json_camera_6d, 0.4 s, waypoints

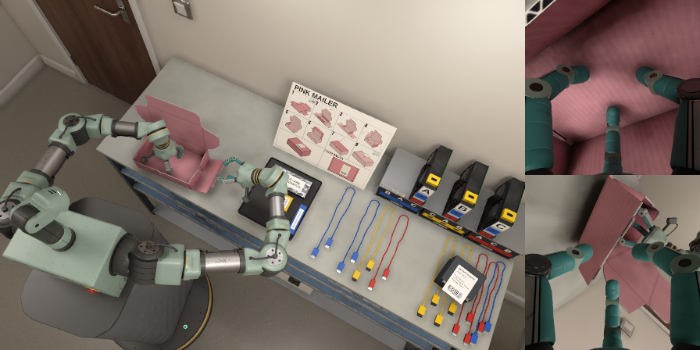R -139 -9 1500, -78 -9 62, -49 -54 -69, 50, tips 0 -33 146, 29 16 146, -29 16 146. L -380 -58 1646, 1 42 91, -91 -37 18, 58, tips 0 38 147, 33 -18 147, -32 -17 147. Base. Camera 1492, 0 -41 -91
{"right": {"position": [-0.139, -0.009, 1.500], "rotation": [-0.402, 0.835, -0.376, -0.485, -0.542, -0.686], "gripper": 0.050, "thumb": [0.000, -0.033, 0.146], "index": [0.029, 0.016, 0.146], "middle": [-0.029, 0.016, 0.146]}, "left": {"position": [-0.380, -0.058, 1.646], "rotation": [-0.410, 0.830, -0.378, -0.912, -0.369, 0.177], "gripper": 0.058, "thumb": [0.000, 0.038, 0.147], "index": [0.033, -0.018, 0.147], "middle": [-0.032, -0.017, 0.147]}, "base": [0.000, 0.000, 0.000]}

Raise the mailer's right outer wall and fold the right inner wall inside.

{"right": {"position": [-0.133, 0.003, 1.543], "rotation": [-0.410, 0.833, -0.371, -0.442, -0.537, -0.718], "gripper": 0.050, "thumb": [0.000, -0.033, 0.146], "index": [0.029, 0.017, 0.146], "middle": [-0.029, 0.017, 0.146]}, "left": {"position": [-0.381, -0.055, 1.653], "rotation": [-0.407, 0.831, -0.379, -0.914, -0.370, 0.169], "gripper": 0.061, "thumb": [0.000, 0.040, 0.147], "index": [0.031, -0.023, 0.148], "middle": [-0.032, -0.019, 0.147]}, "base": [0.000, 0.000, 0.000]}
